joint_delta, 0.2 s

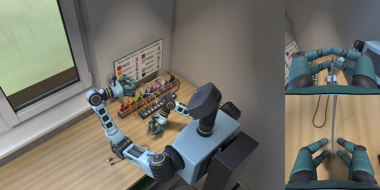R joints 18 21 -30 112 55 -89 50, 414 -28 42, 3 57 -82, 99 -10 -3, 21, tips 19 -19 131, 19 19 132, -19 19 131, -19 -18 131. L joints 60 6 5 93 107 -100 64, 440 76 509, -21 -98 0, -98 21 0, 0, tips 19 6 108, 19 -7 108, -19 -10 110, -19 11 109. Torso joints 677. Base. Camera -267 610 1294, 55 -45 -70, -64 -77 -2

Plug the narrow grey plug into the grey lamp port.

R473506511522490531503494t500505500i500494500m500494500r500506500 L500500500501500500500501t500499500i500502499m500504497r500497498 B500500500
